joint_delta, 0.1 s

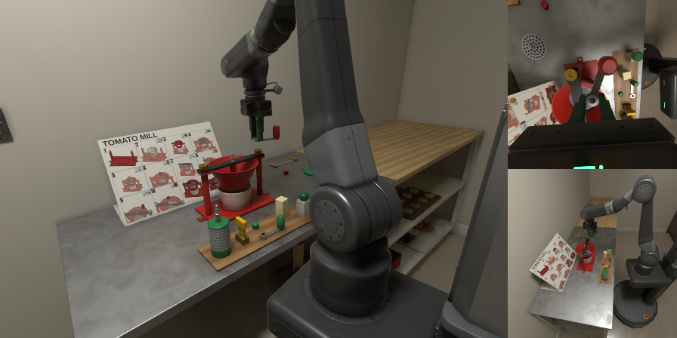R joints 18 26 81 0 73 83, 490 -212 253, 0 -1 -100, -98 19 0, 23. Torso joints 483. Base. Camera -106 421 475, 65 -67 -36, -73 -69 -4

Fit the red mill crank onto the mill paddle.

R459512477500512453477
